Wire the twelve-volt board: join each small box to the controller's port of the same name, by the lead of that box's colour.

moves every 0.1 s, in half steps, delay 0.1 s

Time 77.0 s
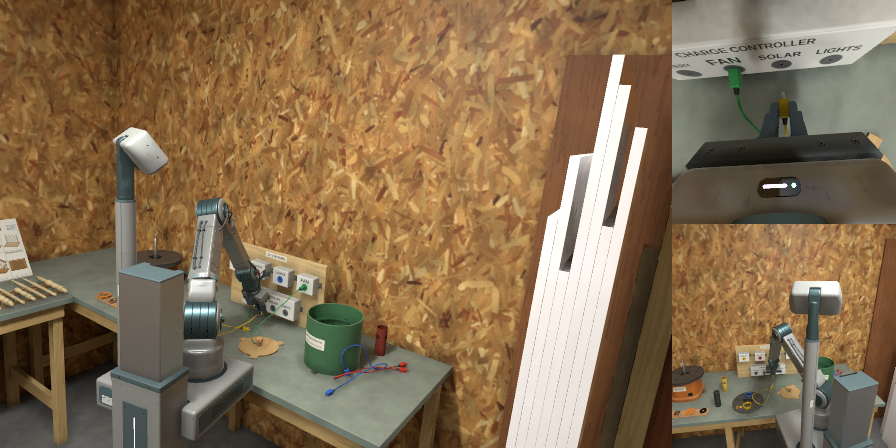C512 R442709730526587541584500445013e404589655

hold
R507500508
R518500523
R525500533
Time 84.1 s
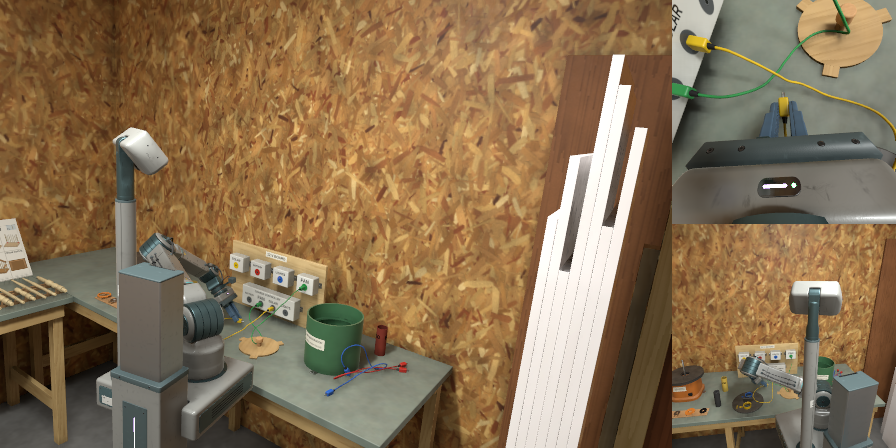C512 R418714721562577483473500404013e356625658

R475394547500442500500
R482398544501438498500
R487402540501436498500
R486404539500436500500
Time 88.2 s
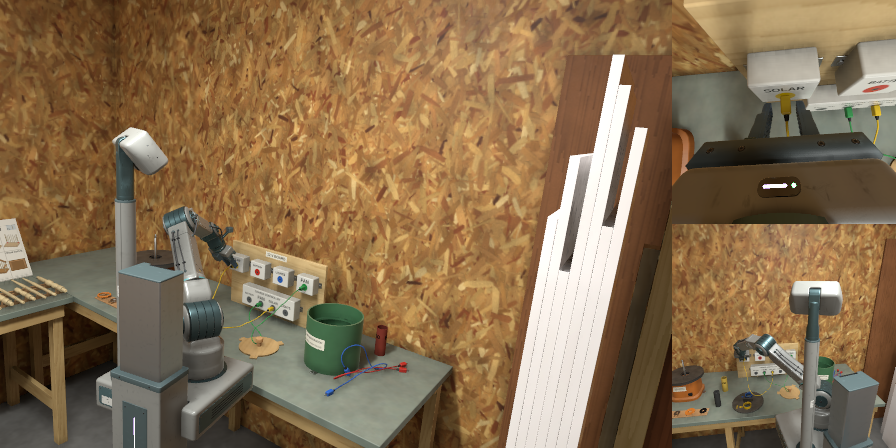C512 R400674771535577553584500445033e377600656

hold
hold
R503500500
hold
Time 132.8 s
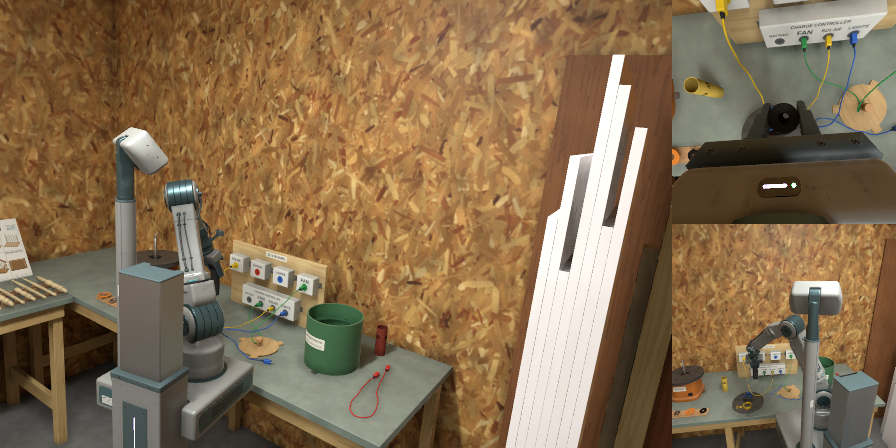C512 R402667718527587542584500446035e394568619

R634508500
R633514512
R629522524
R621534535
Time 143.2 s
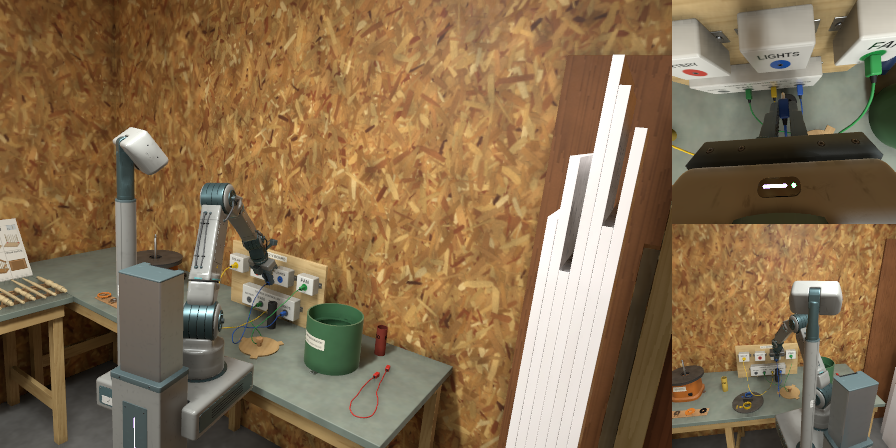C512 R449674725527587542584500445013e414571632

R523500537
R527500540
R522500534
R517498527
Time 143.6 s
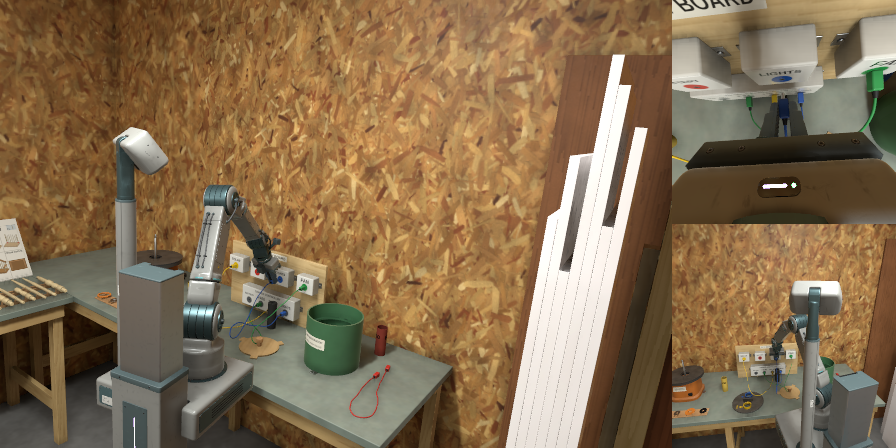C512 R453675732527587542584500445013e417574637

R517500525
R518500526
R519498529501500498500
R517498525
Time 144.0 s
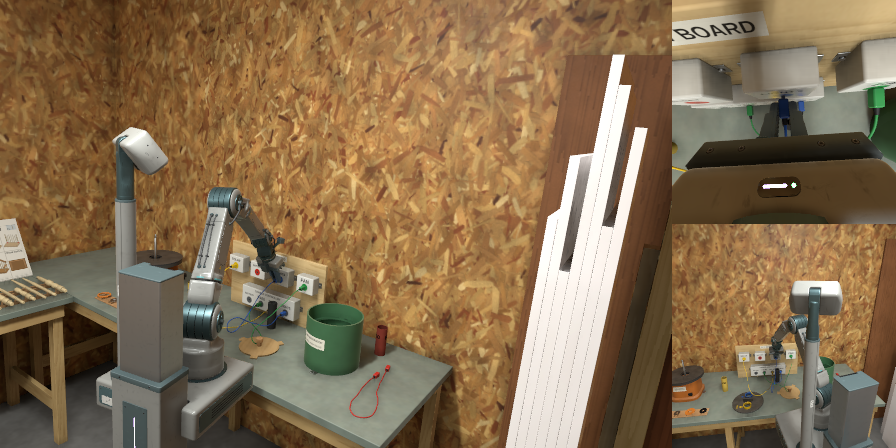C512 R455675736527587541584500445013e419576641

R510498517
R502498507
R496498495
R496498492
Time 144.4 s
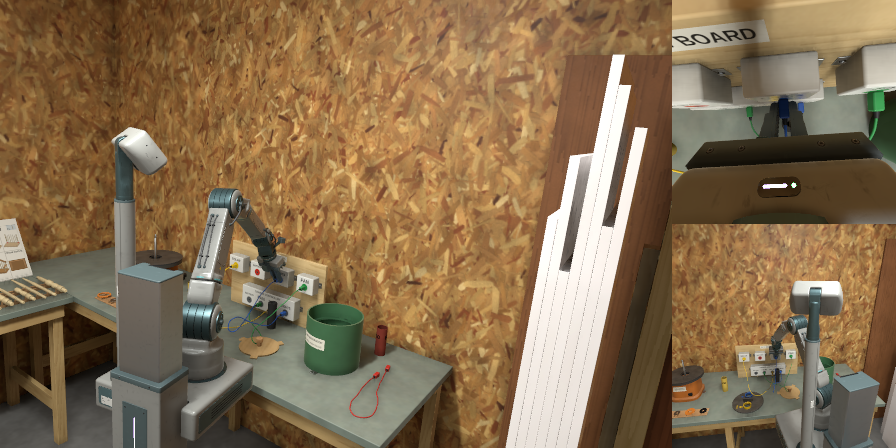C512 R455675736527588540583499445013e419576641

R496498492
hold
hold
hold
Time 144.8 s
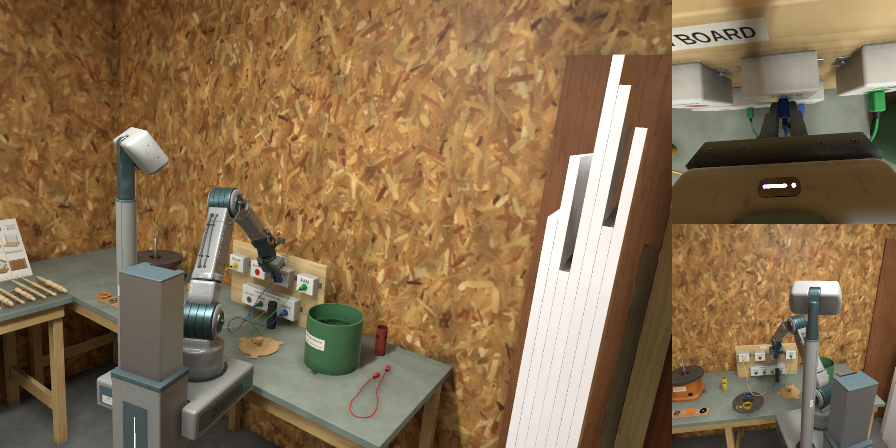C512 R455675736528586542584500445013e418576640

hold
R498498496498500499520
R500498497
hold
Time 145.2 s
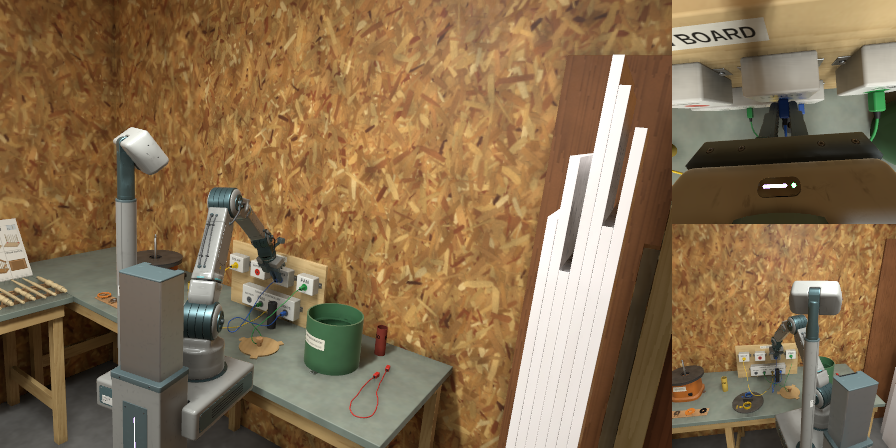C512 R455675736528586542584500445028e418576640

hold
hold
hold
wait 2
R496476485
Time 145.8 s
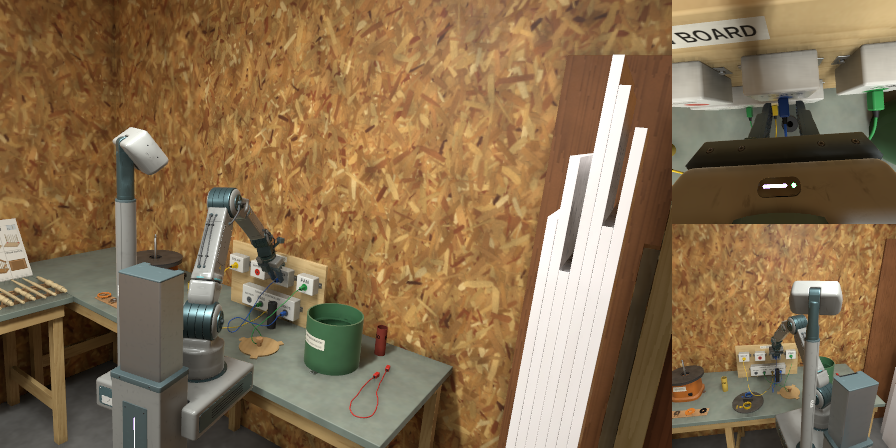C512 R455675736528587542584499445033e418576640

R498454469
R522442439
R552452419
R579464404499500502500
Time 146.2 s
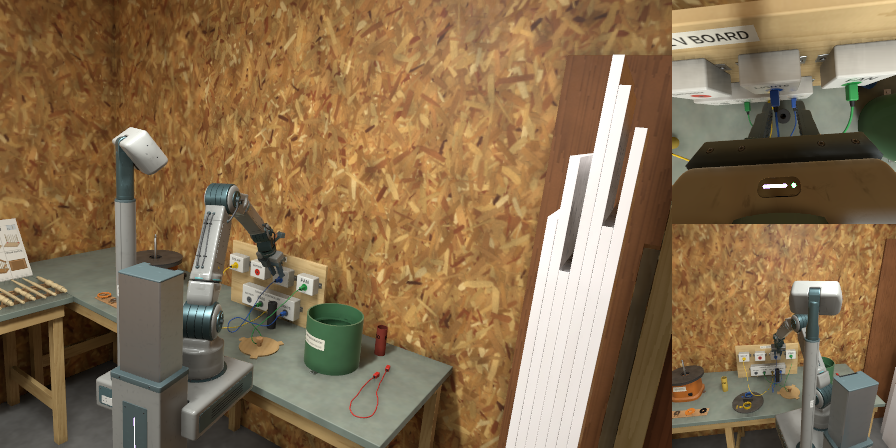C512 R459665725528586542584499445033e419570628

R590474402
R597482403499500502500
R600486405
R602488406499502502500
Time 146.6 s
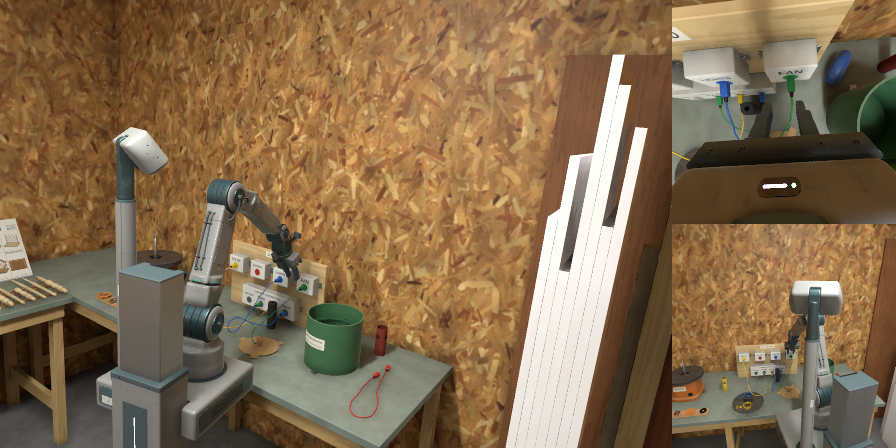C512 R476661708527587542584500445033e424566617

R602492406496502502500
R602494406
R602494406496500502500
R602494406496502502500
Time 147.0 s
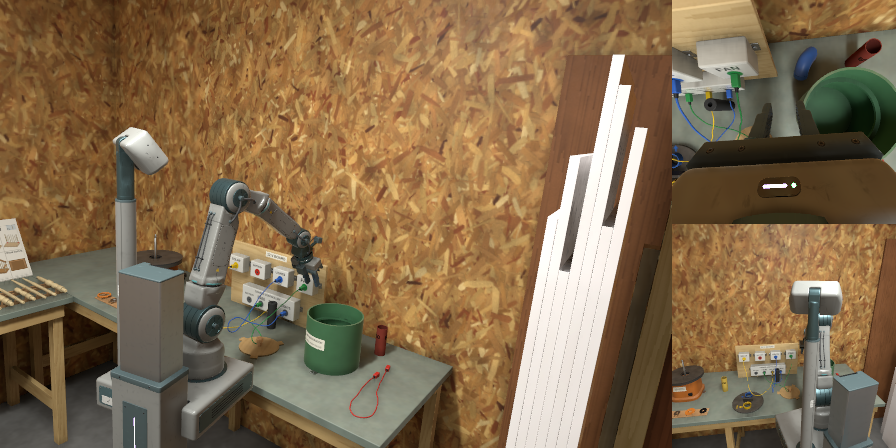C512 R499659687526588540583500444033e430564608

R602494406
R602496406497502500500
R603496405497500500500
R602500406496500502500
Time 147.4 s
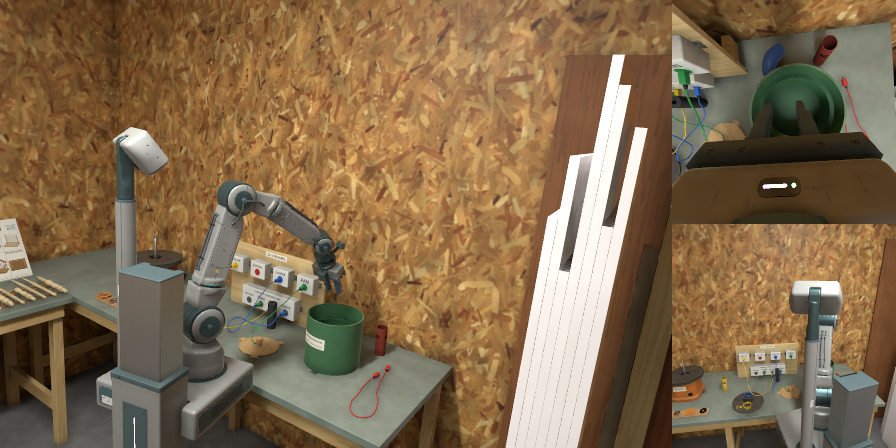C512 R519658668526589538582500443033e437565605

R602502406496502502500
R600508405
R599514407497502500500e567522487
R598528408
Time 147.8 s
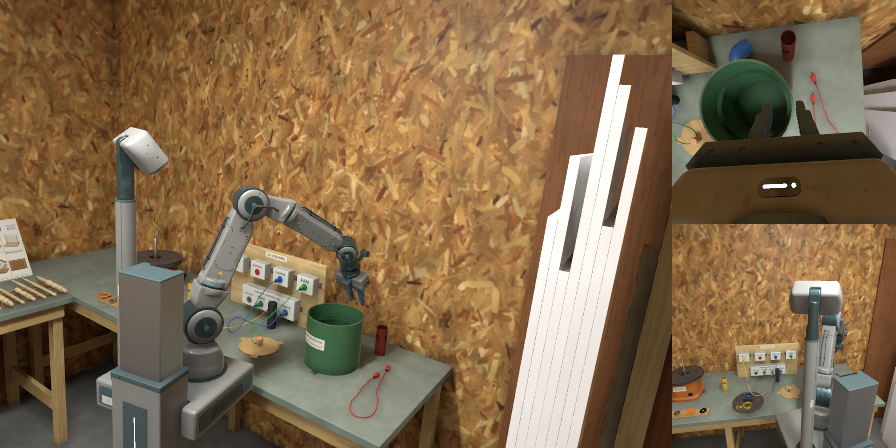C512 R537659651525590536582500443033e445568605

R591546413
R574578430
R552604449
R526626475
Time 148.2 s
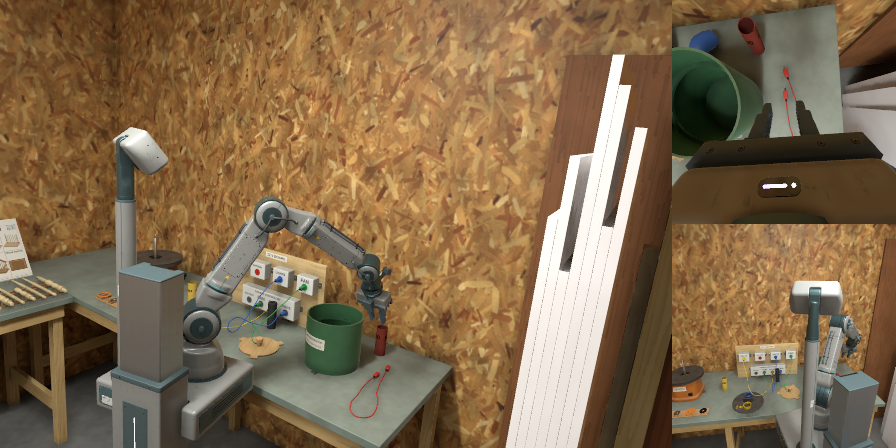C512 R554671635524590535582500443033e461574602

R505632496
R491630516
R488622523
R489598522
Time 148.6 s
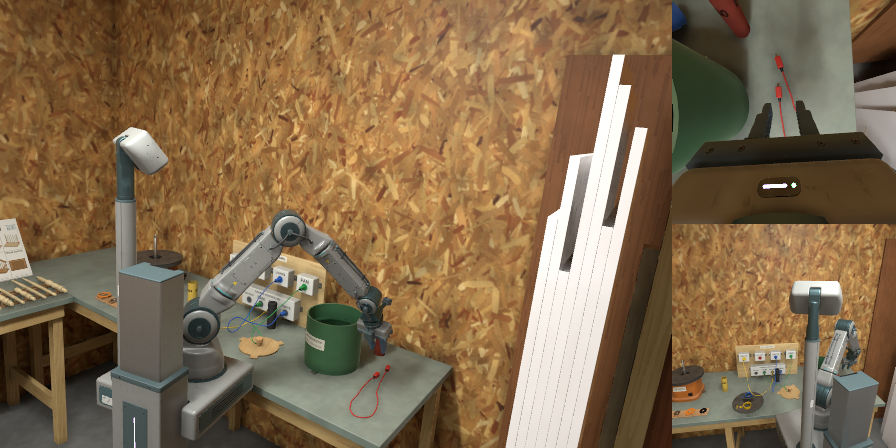C512 R555697634524590535582500443033e474584601

R494568518
R497534510
hold
R500500500
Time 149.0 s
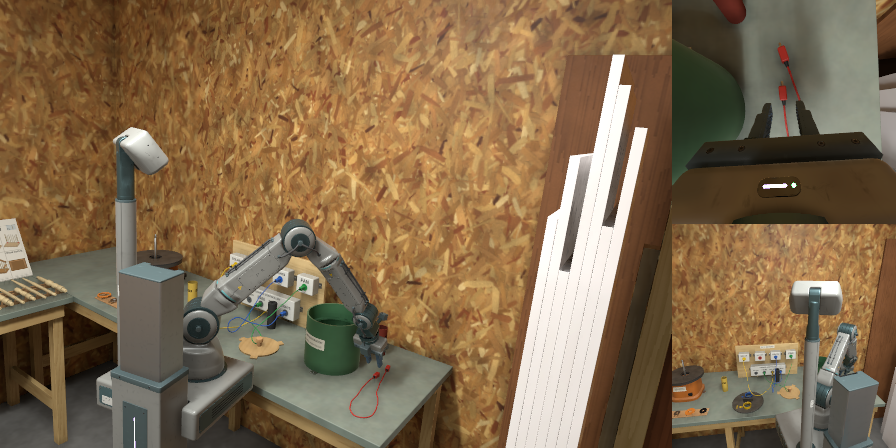C512 R554709637525590535582500443033e482590601

hold
hold
R504514505499498502496
R506530509499498502492
R508546516500496500500
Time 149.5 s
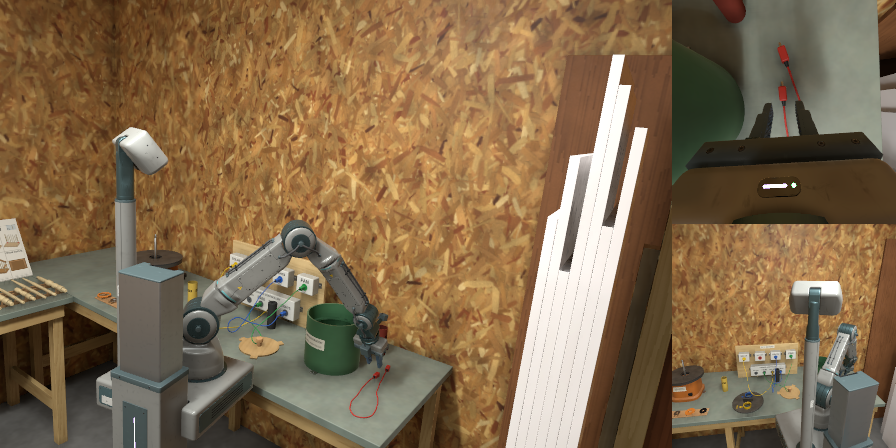C512 R554711638524591535582500443025e482591601

R510548517501496498496
R510546517
R509538514
R509526512
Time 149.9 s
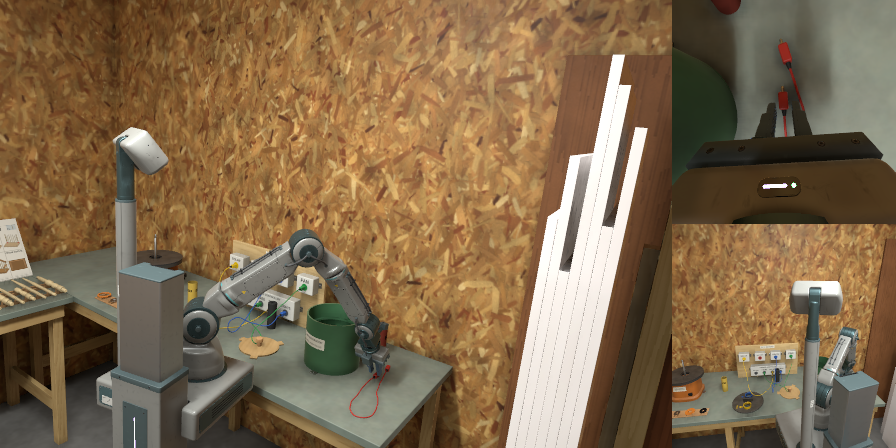C512 R556720641523590536583500445021e488598602

R505516506
R502510504
hold
hold
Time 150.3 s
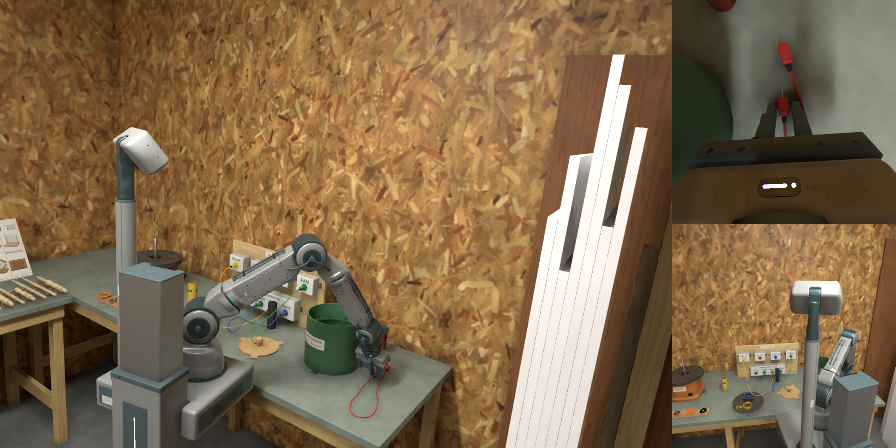C512 R557724643523590536583500445021e491601603

R500498500498500499478
hold
hold
hold
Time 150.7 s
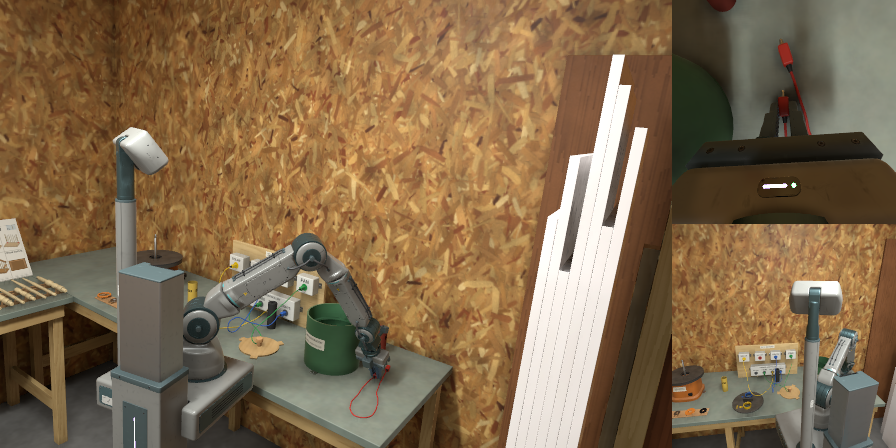C512 R557724643524591535583499445013e491601603

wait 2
R503472492
R506442482
R510414470
R511404458
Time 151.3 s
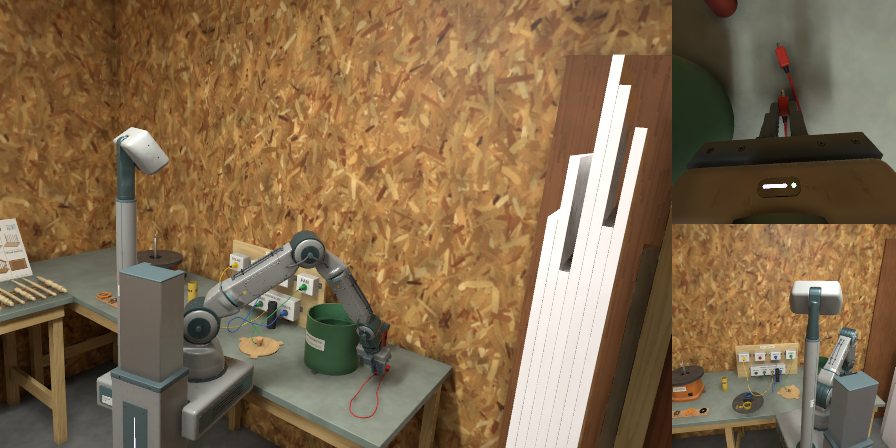C512 R558718641524590535583499445013e488598603

R516390442500500503500
R515382429499500504500
R509378424498500506500
R499378427498500509500
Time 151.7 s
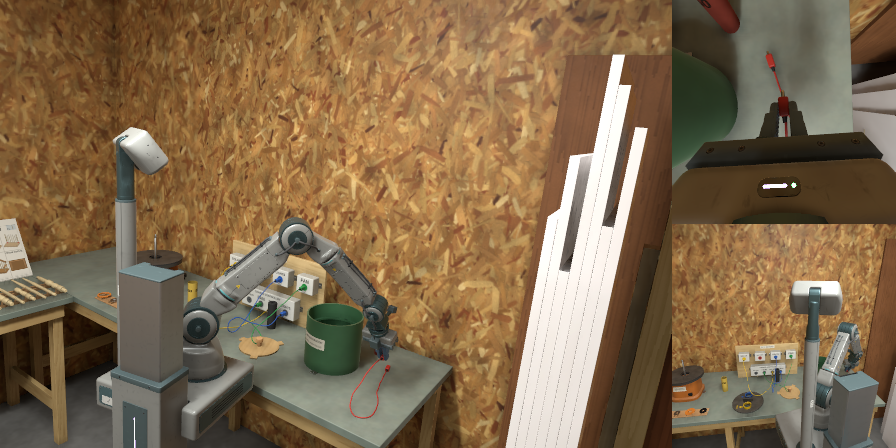C512 R560697630523591535583500445013e479587599

R492374430498500513500
R483372433498498516500
R472370440499498519500
R462370447499500519500
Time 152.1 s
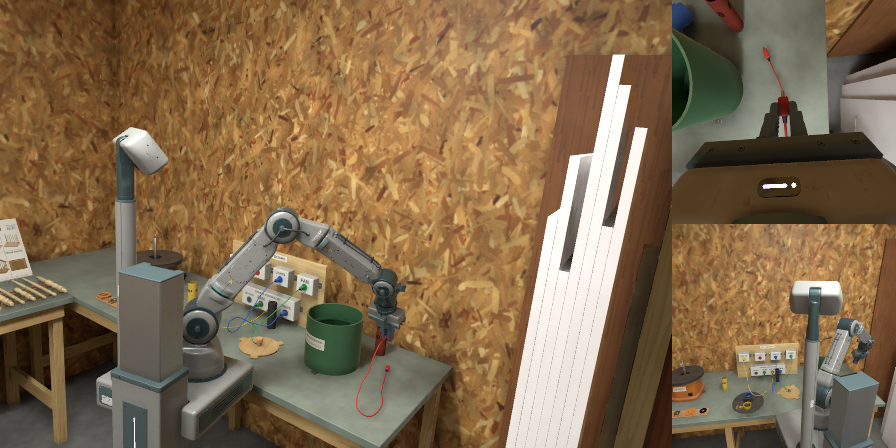C512 R559668614514593534583507445013e468578594

R455368454499500519500
R447370464500500517500
R440370473499500514500
R434372481500500510500
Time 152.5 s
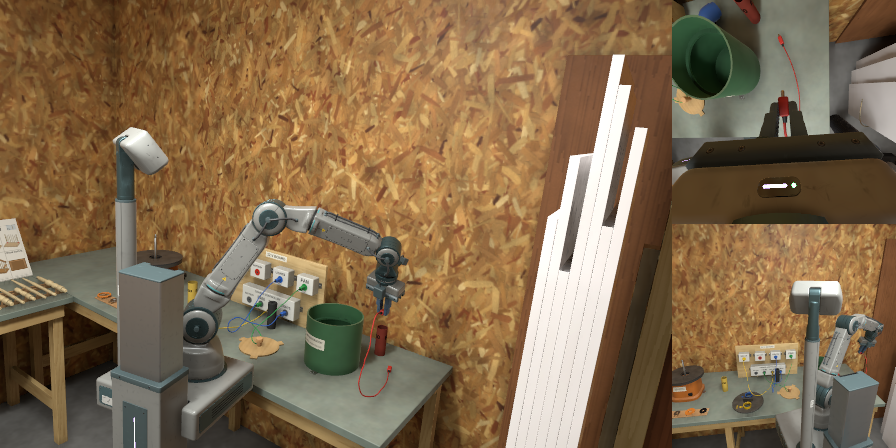C512 R549642605503594533581517444013e459572591

R428372489
R424376498500498503500
R417384511499498502500
R414396526
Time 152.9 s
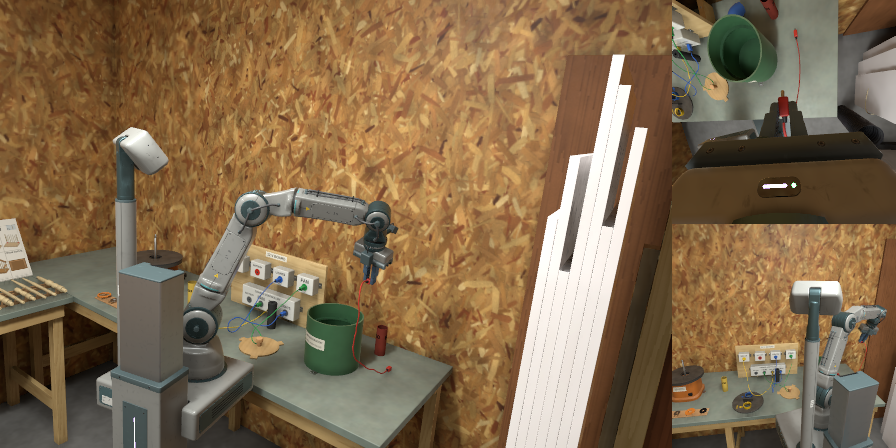C512 R537619603501594533581519444013e448568590

R417414535497498500500
R426432540
R439450539497500500500
R451464536497500500500
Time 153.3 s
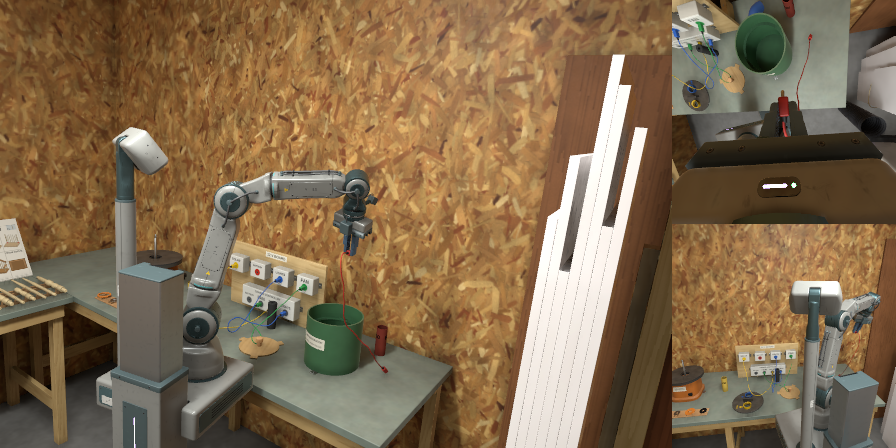C512 R521601609500595531581518445013e434563591

R469480522
hold
hold
hold
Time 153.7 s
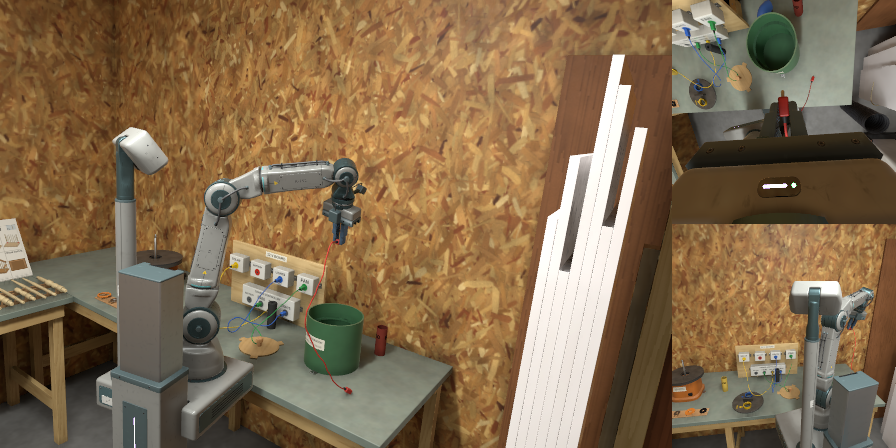C512 R514596614500595530581517444013e428562591

hold
hold
hold
hold
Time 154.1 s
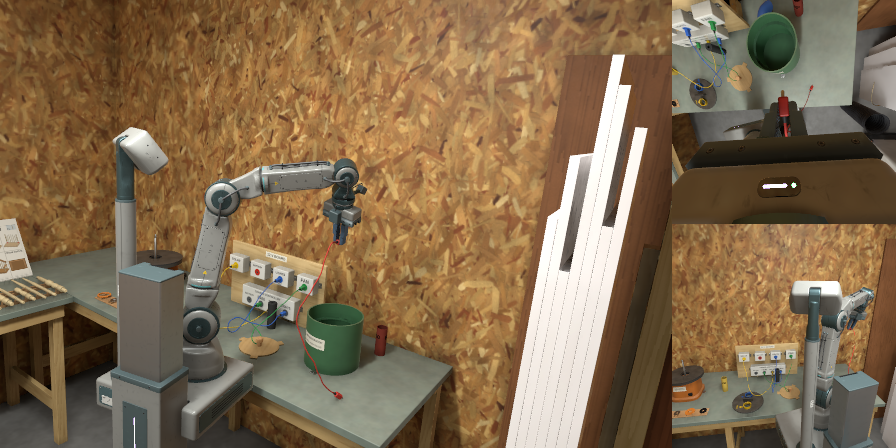C512 R514596614500595530581518444013e428562591

hold
hold
hold
hold
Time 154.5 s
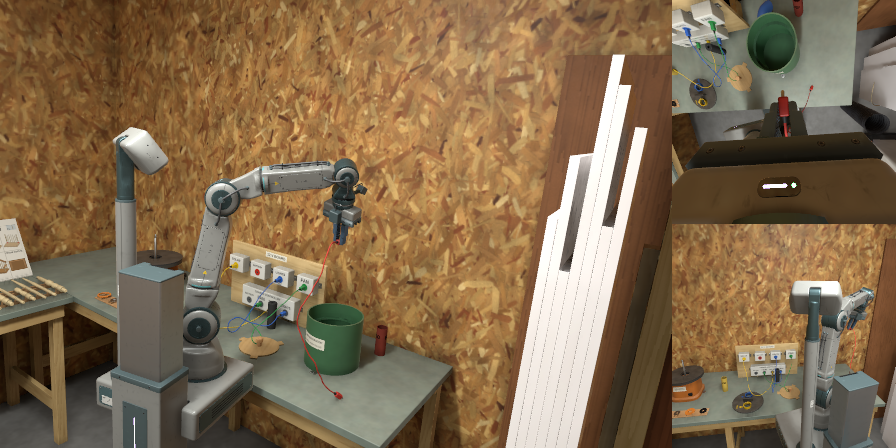C512 R514596614500595530581518444013e428562591

hold
R479492519498500499500
R456482539496500499500
R433476560494498498500
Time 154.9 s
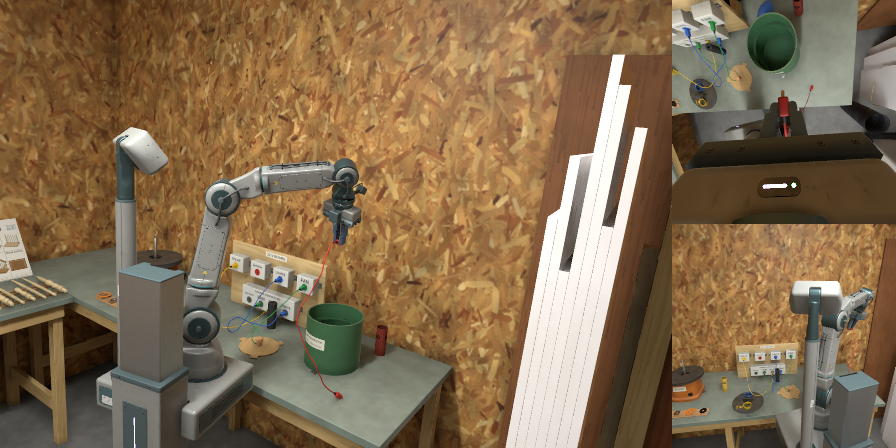C512 R512595616500596530581517444013e425562591

R425476571494498498500
R416482587492498497500
R406486597491500496500
R401492606491500496500
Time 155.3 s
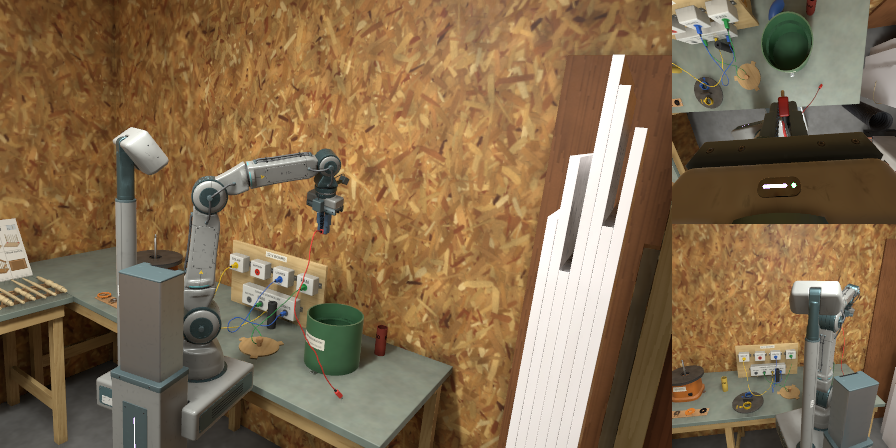C512 R496591632502597524582512444013e414561589

R401496606492498494500
R401500606490498493500
R400504605492498491500
R401506603493498492500
